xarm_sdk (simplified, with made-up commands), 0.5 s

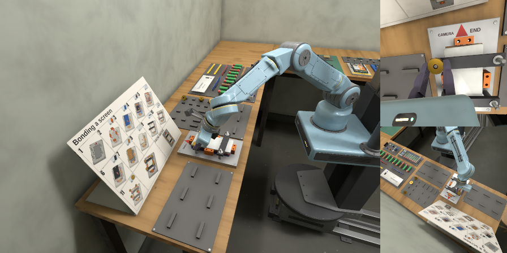R 676 369 60, 46 -5 -89, -11 -99 0, 27. Base. Camera 582 1011 619, 15 -79 -60, -99 -17 -3
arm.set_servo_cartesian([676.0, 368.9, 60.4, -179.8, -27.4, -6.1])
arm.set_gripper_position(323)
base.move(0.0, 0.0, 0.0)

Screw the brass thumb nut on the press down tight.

arm.set_servo_cartesian([674.3, 366.1, 60.6, -180.1, -27.3, -16.0])
arm.set_gripper_position(206)
